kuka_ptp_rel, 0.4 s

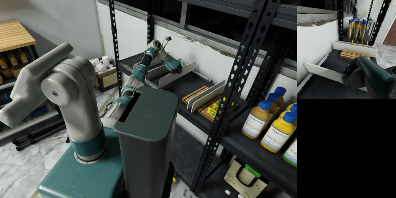R joints 39 64 77 44 -79 -98 119, -26 -832 746, -33 -45 -83, -83 56 3, 0, tips 14 38 124, 24 52 125, 6 53 124, -10 43 56, -22 42 51. Torso joints 410. Base. Camera -159 205 1360, 23 -73 -64, -95 -32 1

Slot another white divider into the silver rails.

PTP_REL {A1 -0.73, A2 -0.96, A3 1.05, A4 0.60, A5 -0.16, A6 0.43, A7 0.33}
